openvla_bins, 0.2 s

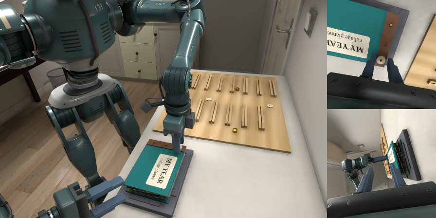R -99 179 489, 77 -27 57, -1 90 44, 40. L 44 104 657, 6 83 55, 33 -54 78, 29. Base. Camera 521, -6 -83 -56

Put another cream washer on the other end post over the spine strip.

128 128 128 128 128 128 92 128 125 126 128 128 128 81 128 128 128
